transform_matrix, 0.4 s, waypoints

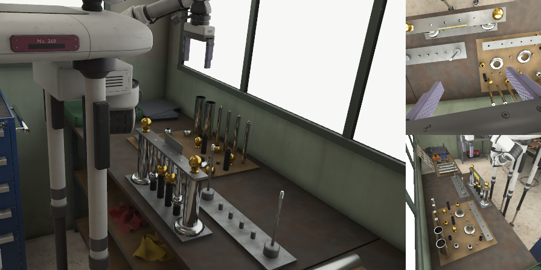R 555 35 1309, 0 0 -100, 0 100 0, 110. Base. Camera -276 -1025 1563, 60 71 -36, 78 -61 9
matrix: -1.000 0.000 0.001 0.555 0.000 1.000 0.000 0.035 -0.001 0.000 -1.000 1.309; gripper: 0.110
base: 0.000 0.000 0.000

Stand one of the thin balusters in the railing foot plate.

matrix: -0.977 -0.211 -0.031 0.600 -0.211 0.977 -0.005 0.041 0.031 0.001 -1.000 1.276; gripper: 0.070
